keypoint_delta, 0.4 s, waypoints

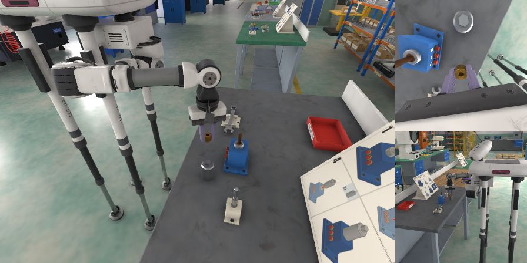R 22 428 521, 0 100 0, -97 0 -25, 24. Base. Camera 520, -2 61 79, 100 3 0

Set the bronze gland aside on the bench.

R498570501478499492523499508 B500500500
